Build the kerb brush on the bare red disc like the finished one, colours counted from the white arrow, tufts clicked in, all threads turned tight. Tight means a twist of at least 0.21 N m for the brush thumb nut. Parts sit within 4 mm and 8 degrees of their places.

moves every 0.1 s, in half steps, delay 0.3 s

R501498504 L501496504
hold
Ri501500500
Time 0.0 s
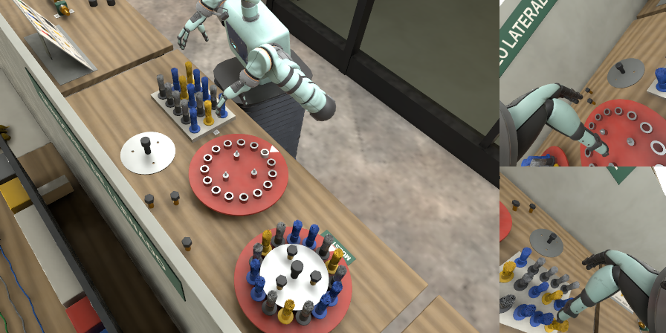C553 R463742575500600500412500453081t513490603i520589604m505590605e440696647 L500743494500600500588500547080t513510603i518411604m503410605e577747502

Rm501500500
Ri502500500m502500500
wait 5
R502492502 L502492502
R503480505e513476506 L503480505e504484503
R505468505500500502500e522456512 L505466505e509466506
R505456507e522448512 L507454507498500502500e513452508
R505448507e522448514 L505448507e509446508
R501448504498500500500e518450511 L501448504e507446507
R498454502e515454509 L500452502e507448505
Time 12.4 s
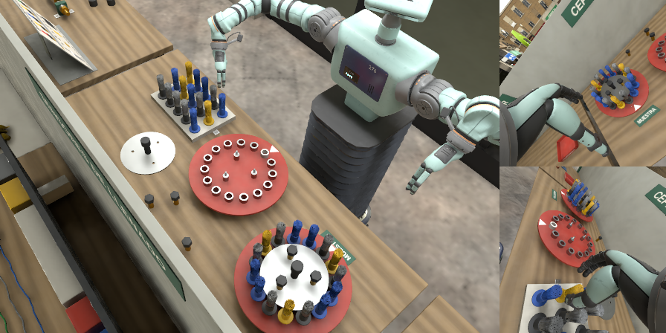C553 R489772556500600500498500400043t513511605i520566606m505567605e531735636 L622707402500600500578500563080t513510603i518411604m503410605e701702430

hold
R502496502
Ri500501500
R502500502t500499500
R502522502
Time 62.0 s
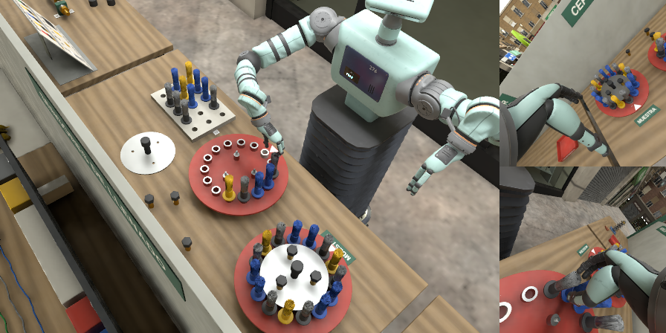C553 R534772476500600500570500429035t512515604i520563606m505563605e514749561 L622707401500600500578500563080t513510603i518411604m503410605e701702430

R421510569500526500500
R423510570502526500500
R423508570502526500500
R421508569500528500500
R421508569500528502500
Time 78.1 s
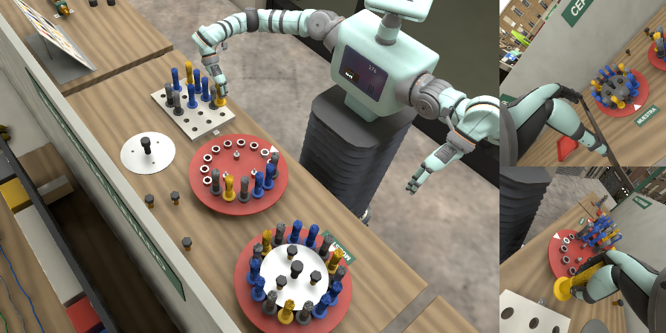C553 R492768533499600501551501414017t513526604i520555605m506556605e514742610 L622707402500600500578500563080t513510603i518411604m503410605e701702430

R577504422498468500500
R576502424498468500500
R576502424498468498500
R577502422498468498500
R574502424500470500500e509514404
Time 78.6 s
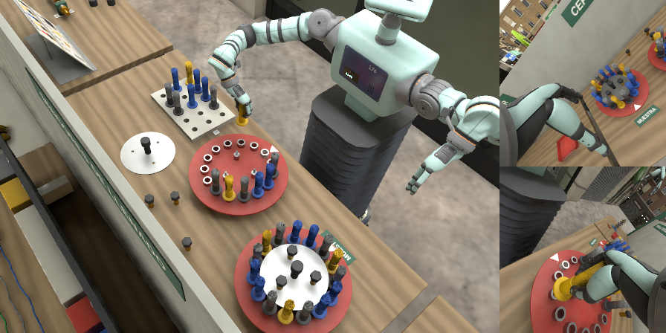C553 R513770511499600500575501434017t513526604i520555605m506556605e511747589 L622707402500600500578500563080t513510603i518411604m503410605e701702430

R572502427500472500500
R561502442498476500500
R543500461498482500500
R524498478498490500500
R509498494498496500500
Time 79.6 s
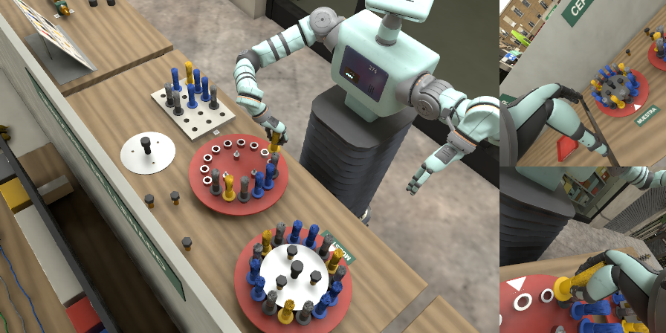C553 R538772485500600500593500464017t513526604i520555605m506556605e514749560 L622707401500600500578500563080t513510603i518411604m503410605e701702430

R499496506
R499496506
hold
hold
hold
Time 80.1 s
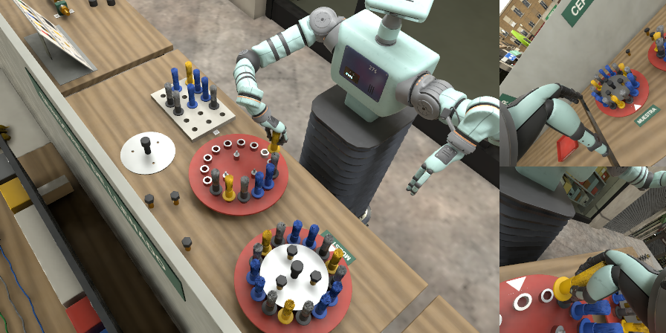C553 R538772485500600500593500464017t513526604i520555605m506556605e514749560 L622707401500600500578500563080t513510603i518411604m503410605e701702430

R500524502
R500552502
R502560502
R499556504
R499544504
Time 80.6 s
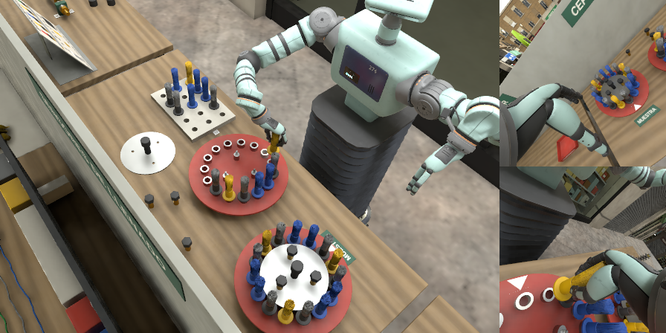C553 R538776485500600500593500464017t513526604i520555605m506556605e514751560 L622707401500600500578500563080t513510603i518411604m503410605e701702430

R501534504
R501530504t502517494m499490496e514524500
R501528504
R501526504
R499528504
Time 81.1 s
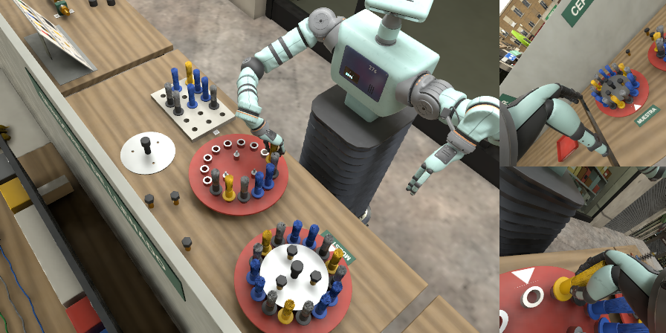C553 R538789486500600500593500464017t513526604i520555605m506556605e518759562 L622707401500600500578500563080t513510603i518411604m503410605e701702430

R499528504
R497522504t502519494m500493498
R497506504
R497488504
R500486502
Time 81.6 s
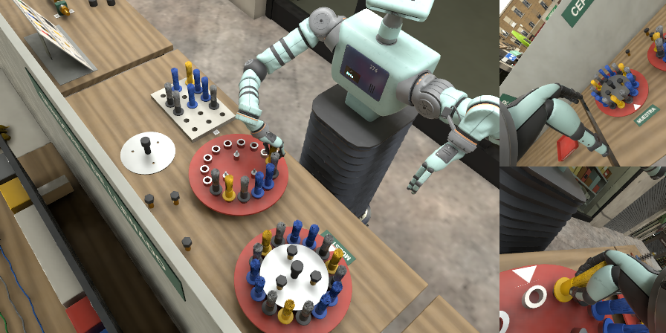C553 R538792486500600499593499464017t513524604i520552604m505554603e520762562 L623707402500600500578501563080t513510603i518411604m503410605e701702430

hold
hold
hold
R502494502t501514496i499493498m500493497
R502498502t500505499i500498499m500498499
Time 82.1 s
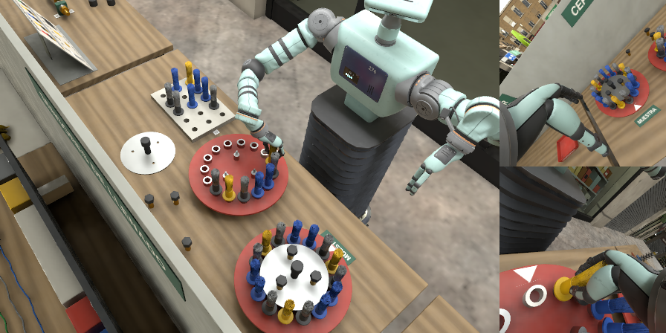C553 R538791486500600500593500464017t514525604i520554605m505555605e519761562 L622707401500600500578500563080t513510603i518411604m503410605e701702430

R500500502t500499500i500501500m500501500
R500496502i500502500m500502500
R499474504t500499500i500502500m500502500
R499446504t500498500i500502500m500503500
R499422504500502500500t500494500i500506500m500506500
R497412508500506500500t500493500i499507500m500506500e476454498
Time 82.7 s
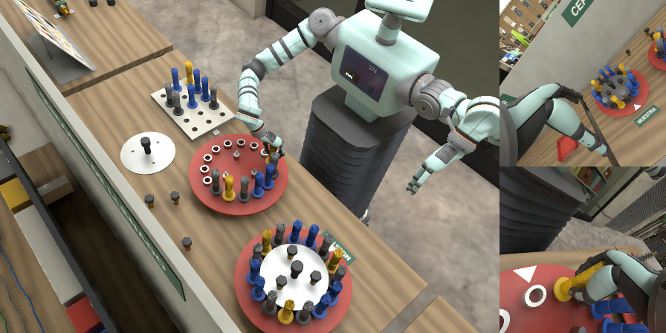C553 R538791486500600500593500464021t513522604i520556605m505557605e519761562 L622707402500600500578500563080t513510603i518411604m503410605e701702430

R482430521500512500500i499506500
R465458538500520500500t499497500i500502500m500501500
R447486560500526498500
R432504573500528498500
R425508578500530500500e498506589
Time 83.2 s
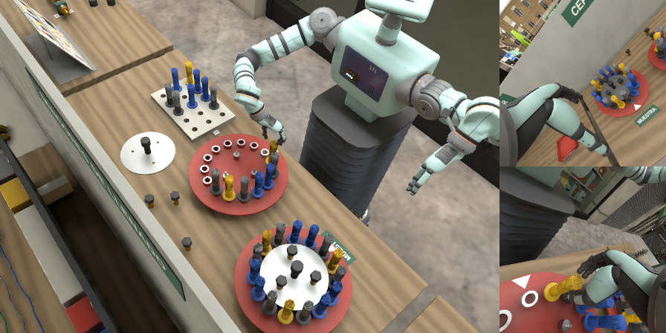C553 R534772490499600500589501455036t513515604i520564605m505564605e512750567 L622707401500600500578500563080t513510603i518411604m503410605e701702430

R425508578500532500500e505504588
R427510578500532500500e507500585
R427510578502530500500e510496579
R428508577502530500500e514494571
R428508577502530502500
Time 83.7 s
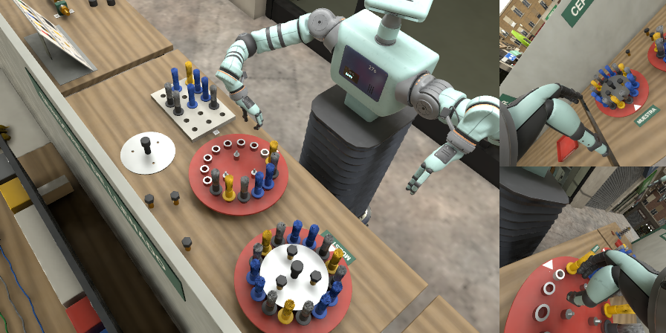C553 R516773508500600499575499433036t513515604i520563605m505563605e512751587 L622707402500600500578500563080t513510603i518411604m503410605e701702430

R427510578500532502500
R427510578500532500500
R428508577502530500500
R428508577502530500500
R428508577500532502500
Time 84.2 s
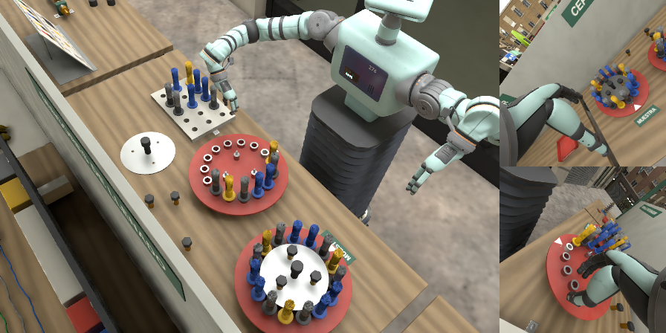C553 R495777529500600499552499414036t513515604i520563605m505563605e516749607 L622707402500600500578500563080t513510603i518411604m503410605e701702430

R428508577500532502500e514498527
R428508577502532500500
R428510577502530500500
R430508573502530502500
R435508568502528502500
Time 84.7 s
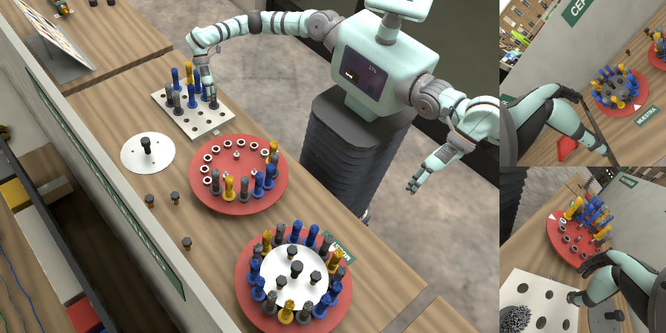C553 R475780550500600499524499403036t513515604i520563605m505563605e520746618 L622707402500600500578500563080t513510603i518411604m503410605e701702430

R452506552502522500500
R470502533500514500500
R485498514
R497498504502502502500
hold
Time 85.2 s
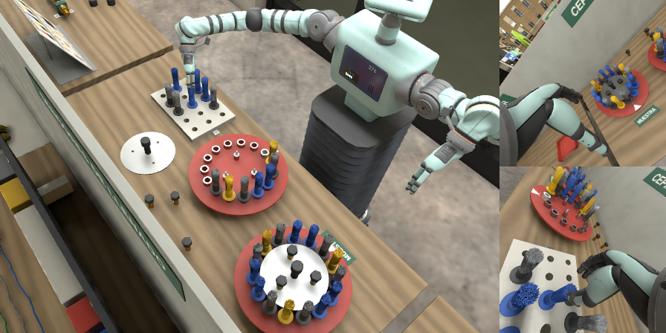C553 R458782568501600500500500400036t513515604i520563605m505563605e521744620 L622707402500600500578500563080t513510603i518411604m503410605e701702430

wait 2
R502496500
R502496498
hold
R502496498
hold
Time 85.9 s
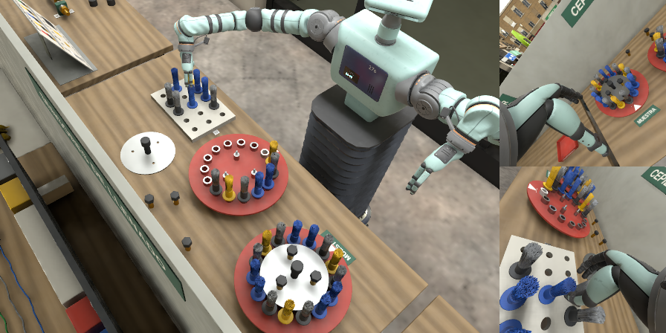C553 R457782569500600500498500400036t513515604i520563605m505563605e521744620 L622707402500600500578500563080t513510603i518411604m503410605e701702430

hold
hold
R504522503
R504552503
R502570502
R502576502t500503500i500497500m500498500
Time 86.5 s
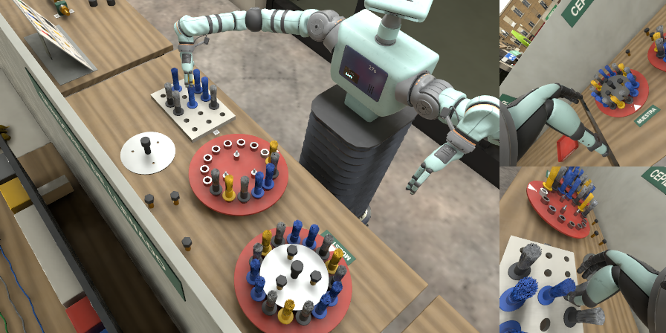C553 R457782568500600500498500400036t513515604i520563605m505563605e521744620 L622707402500600500578500563080t513510603i518411604m503410605e701702430

R502564500t500509500i500492500m500492500
R502542500t500512500i500488500m500489500
R502520500t500502500i500499500m500499500
Rt501508498i499497499m500497499
Rt502515496i499494498m500495498
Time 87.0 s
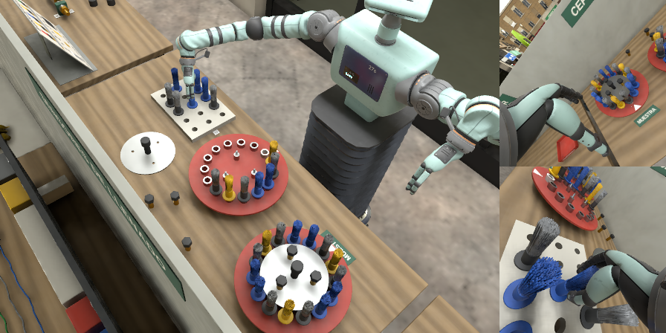C553 R457800568500600500498500400030t513518604i520560605m505561605e522753616 L622707402500600500578500563080t513510603i518411604m503410605e701702430

R502492502t502519494i499491498m500492497
R502470502i499491497
R502442500t501517494i498489497m499490497
R502414498
R503402494498502500500
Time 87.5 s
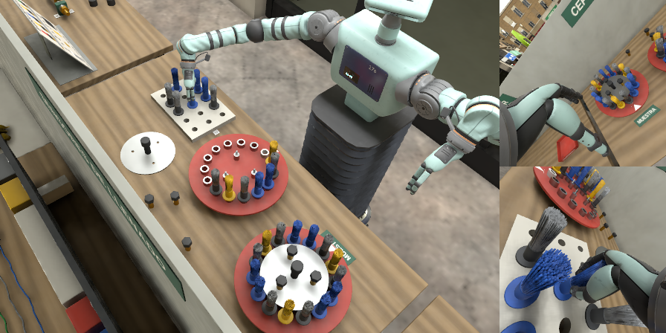C553 R457803568500600500498500400018t513526604i520556605m505556605e523754616 L622707402500600500578500563080t513510603i518411604m503410605e701702430

R509420473498504500500i499490497
R513448448500506500500
R518470422500508500500
R521482402500510500500
R525486395498510500500
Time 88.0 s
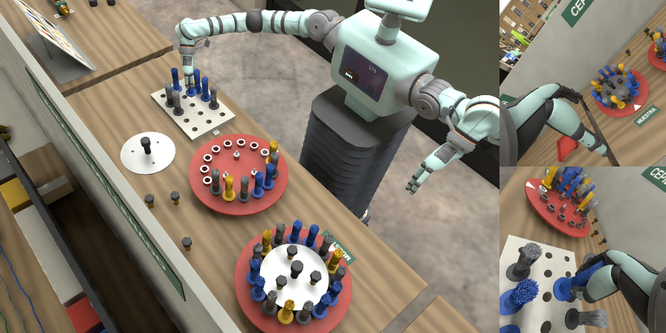C553 R457783566500600500496500400017t513525604i520555605m505555605e521745620 L622707402500600500578500563080t513510603i518411604m503410605e701702430

R525486393498510500500
R527488395498510500500
R527488395498510500500
R525488395498510500500
R525488395500510502500e483512426
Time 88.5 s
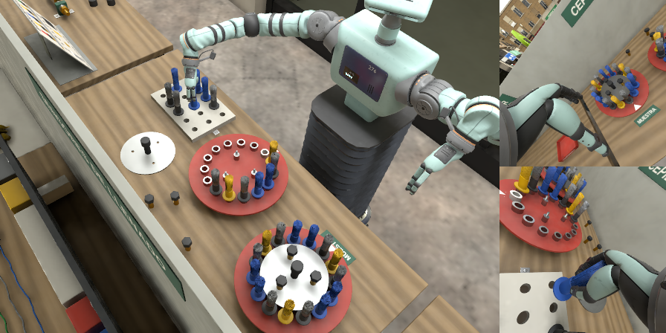C553 R463778540500600501487501401017t513525604i520555605m505555605e516745611 L622707402500600500578500563080t513510603i518411604m503410605e701702430

R525488395500508502500
R525488395498508500500
R525488395498510500500
R526488397498510502500
R526488397500510502500
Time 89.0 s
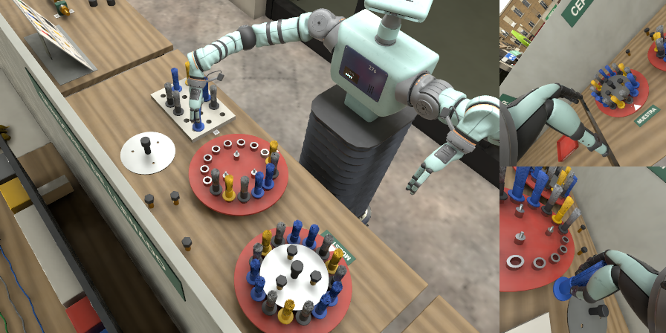C553 R469776510500600501478501402017t513525604i520555605m505555605e511748592 L622707402500600500578500563080t513510603i518411604m503410605e701702430

R524488397500510500500
R524488399498510500500
R523488407498510502500
R517492430
R512494457500504500500
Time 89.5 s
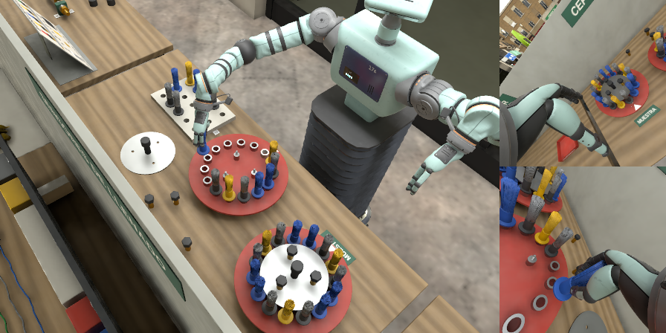C553 R477773477501600501468501405017t513525604i520555605m505555605e511744563 L622707401500600500578500563080t513510603i518411604m503410605e701702430

R505496483
R500496498
R499496504498500502500
hold
hold
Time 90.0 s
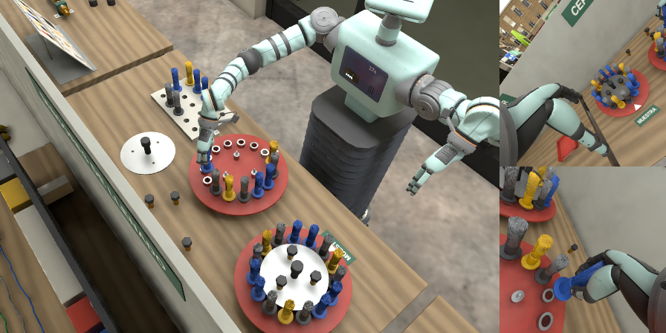C553 R480772463500600501464501407017t513525604i520555605m505555605e514742552 L622707401500600500578500563080t513510603i518411604m503410605e701702430

hold
hold
R499498506
hold
hold
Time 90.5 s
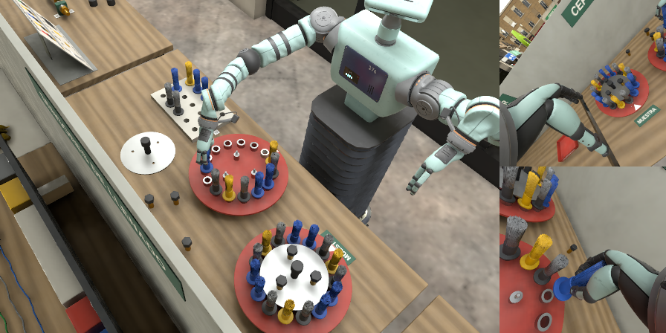C553 R480772463500600500464500407017t513525604i520555605m505555605e514742552 L622707401500600500578500563080t513510603i518411604m503410605e701703430

R501496504
R501496504
hold
R499512504
R499538504
R501554504t500517494m501491496
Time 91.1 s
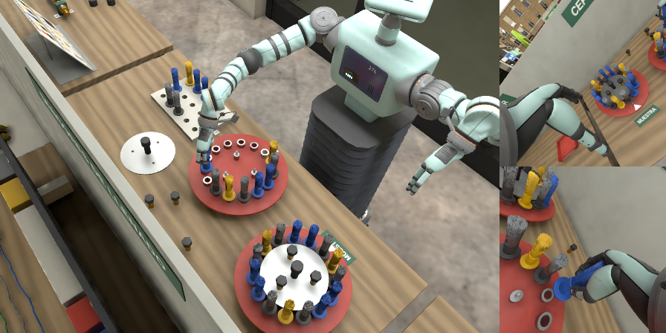C553 R480772463500600500464500407017t513525604i520555605m505555605e513742553 L622707401500600500578500563080t513510603i518411604m503410605e701703430

R501556504
R502550502
R502538502
R501530504
R501530504
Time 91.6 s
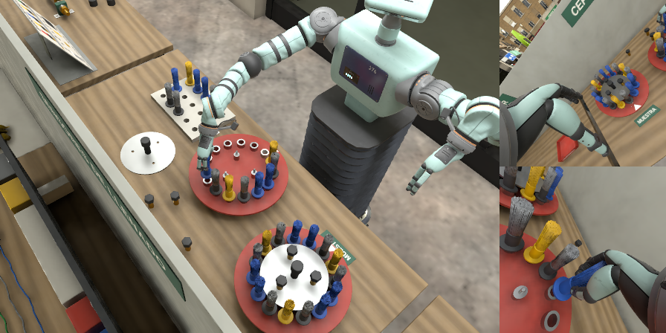C553 R480783463500600500464500407017t512525604i520555605m506555605e515747553 L622707401500600500578500563080t513510603i518411604m503410605e701702430

R503530505
R501528504
R499532506t503518494
hold
R497516506
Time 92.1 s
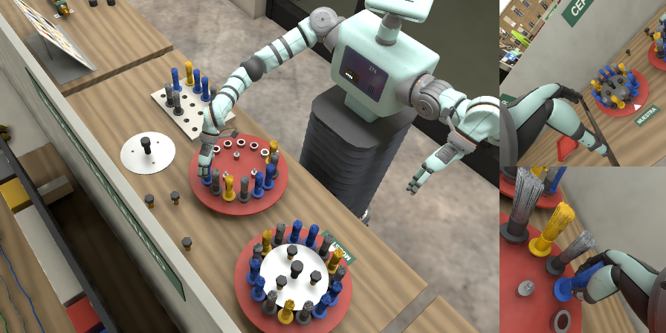C553 R480791463500600499464499407017t511525604i520554605m506555604e517751553 L622707402500600500578501563080t513510603i518411604m503410605e701702430

R497496504
R499486504
R499488504
hold
Rt503519494m498492497
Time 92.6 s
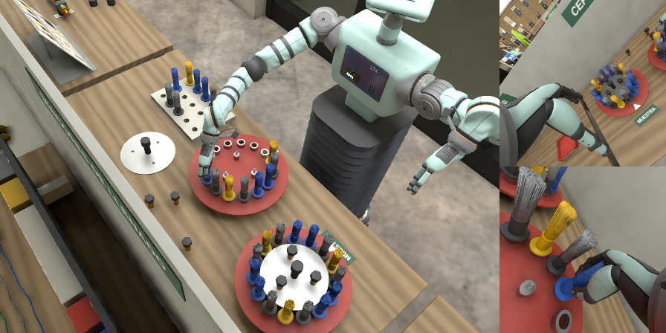C553 R480792463500600500464499407017t510525604i520554605m506556604e517751552 L622707402500600500578500563080t513510603i518411604m503410605e701702430

hold
R499492504t502510498i499496499m500495499
R499498504t500499500i500499500m501500500
R499500504t500499500i500501500m501501500
R499502504t500498500i500501500m501502500
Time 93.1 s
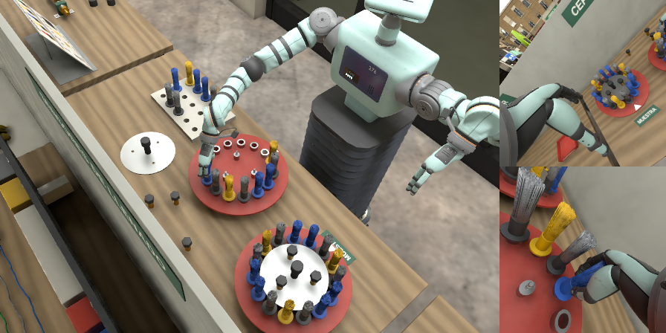C553 R480791463500600500464500407017t511525604i521554605m505556605e517751553 L622707401500600500578500563080t513510603i518411604m503410605e701703430

R499488504t500498500i500502500m501502500
R501462504t500497500i500503500m500503500
R501432504500502500500t501493500i499507500m500506500
R501412504m499505500
R501418518500506500500m499503500
